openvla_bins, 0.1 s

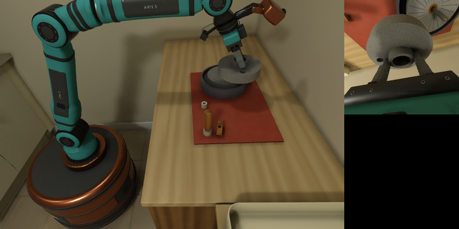R 244 -196 726, 50 67 55, 12 -68 72, 58. Camera 567, -9 -73 -68

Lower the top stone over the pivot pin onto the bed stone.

124 113 138 128 128 128 110
